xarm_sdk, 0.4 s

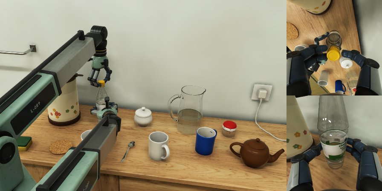R 622 470 85, 39 90 -21, 92 -40 0, 52, tips 0 -35 144, 12 35 146, -12 35 146. L 626 480 202, 0 0 -100, 97 25 0, 31, tips 0 25 130, 12 -23 130, -12 -23 131. Camera -32 -554 779, 59 66 -46, 75 -66 2
right.set_servo_cartesian([622.2, 470.2, 84.9, -179.4, -77.6, 65.8])
right.set_gripper_position(354)
right.move_thumb(0.0, -34.9, 144.5)
right.move_index(11.5, 34.7, 146.2)
right.move_middle(-11.5, 34.6, 146.2)
left.set_servo_cartesian([626.3, 480.2, 201.8, -179.8, -0.3, 104.7])
left.set_gripper_position(210)
left.move_thumb(0.0, 25.4, 129.8)
left.move_index(11.5, -22.6, 130.5)
left.move_middle(-11.5, -23.0, 130.5)

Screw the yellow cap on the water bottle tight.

right.set_servo_cartesian([622.0, 470.0, 85.1, -179.6, -77.6, 66.0])
right.set_gripper_position(254)
right.move_thumb(0.0, -3.4, 134.1)
right.move_index(11.5, 8.2, 139.2)
right.move_middle(-11.5, 8.2, 139.3)
left.set_gripper_position(159)
left.move_thumb(0.0, 21.6, 129.9)
left.move_index(11.5, -14.8, 130.5)
left.move_middle(-11.5, -22.5, 130.7)
